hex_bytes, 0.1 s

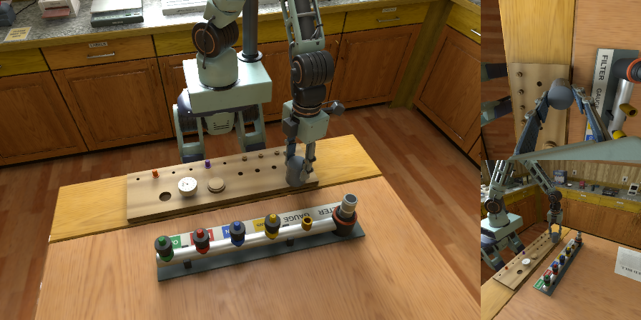R 138 619 591, 0 100 0, 51 0 -86, 51. Base. Camera 694, -1 71 70, 100 2 0

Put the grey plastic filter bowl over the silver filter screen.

80A8067808048007C8AF2800800800
